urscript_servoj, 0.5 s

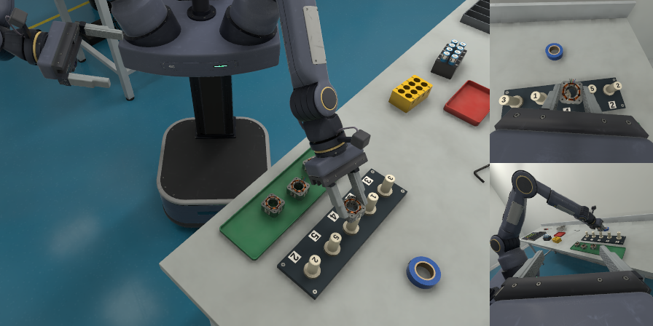R joints 16 25 -6 104 60 85 58, 438 -143 296, 7 99 -14, 97 -10 -22, 110. L joints -16 54 -35 82 130 -15 76, 676 334 108, 56 37 -74, 55 -84 0, 42. Torso joints 524. Camera 1108 115 795, -62 1 -78, 2 100 0
servoj([0.2707, 0.4450, -0.1080, 1.8233, 1.0540, 1.4906, 1.0126]) # right
rq_move(0) # right
servoj([-0.2769, 0.9511, -0.6177, 1.4277, 2.2613, -0.2650, 1.3198]) # left
rq_move(158) # left
set_torso([0.524])

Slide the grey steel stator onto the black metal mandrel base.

servoj([-0.2393, 0.9533, -0.6176, 1.4260, 2.2492, -0.2327, 1.3088]) # left
rq_move(182) # left
